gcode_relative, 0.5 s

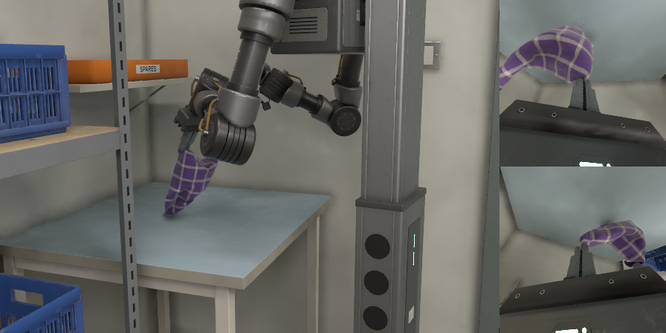R 451 -91 1027, 48 24 -84, -72 66 -23, 2. L 444 103 1000, 55 -12 -82, 26 97 3, 2. Base. Camera -532 1389 1236, 50 -85 -18, -86 -51 -1

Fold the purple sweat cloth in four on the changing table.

T1 G91 G1 X41.6 Y20.4 Z35.6 A5.7 B-1.2 C-9.6 S0.8
T2 G91 G1 X9.1 Y49.7 Z48.7 A-3.9 B-2.4 C8.2 S1.3
